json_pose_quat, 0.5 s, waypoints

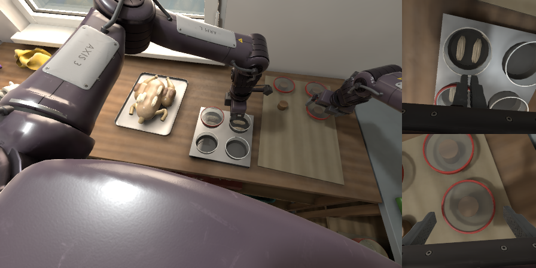R 699 -317 67, 40 -6 -91, -14 -99 0, 110. L 518 29 96, 0 0 -100, -97 -25 0, 4. Base. Camera 117 19 662, 44 16 -88, 34 -94 0
{"right": {"position": [0.699, -0.317, 0.067], "rotation": [0.014, 0.976, -0.069, 0.208], "gripper": 0.110}, "left": {"position": [0.518, 0.029, 0.096], "rotation": [0.001, -0.792, 0.611, -0.002], "gripper": 0.004}, "base": [0.000, 0.000, 0.000]}

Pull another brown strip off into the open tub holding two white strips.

{"right": {"position": [0.700, -0.316, 0.069], "rotation": [0.014, 0.975, -0.069, 0.209]}, "left": {"position": [0.533, 0.233, 0.114], "rotation": [-0.012, -0.941, 0.338, -0.001], "gripper": 0.022}}
